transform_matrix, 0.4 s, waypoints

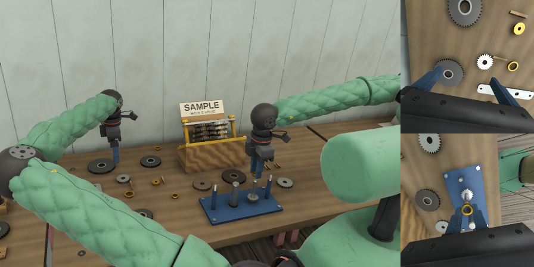R 561 -36 138, 0 0 -100, -100 -1 0, 25. L 876 402 98, -1 -1 -100, -100 -1 1, 110. Base. Camera -244 483 768, 83 -32 -47, -33 -94 6
right matrix: 0.010 -1.000 -0.004 0.561 -1.000 -0.010 -0.001 -0.036 0.001 0.004 -1.000 0.138; gripper: 0.025
left matrix: 0.008 -1.000 -0.008 0.876 -1.000 -0.008 -0.009 0.402 0.009 0.008 -1.000 0.098; gripper: 0.110
base: 0.000 0.000 0.000

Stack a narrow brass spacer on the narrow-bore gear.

right matrix: 0.001 -1.000 -0.005 0.562 -1.000 -0.001 -0.002 -0.036 0.002 0.005 -1.000 0.138; gripper: 0.000
left matrix: 0.001 -1.000 -0.002 0.931 -1.000 -0.001 -0.005 0.480 0.005 0.002 -1.000 0.054
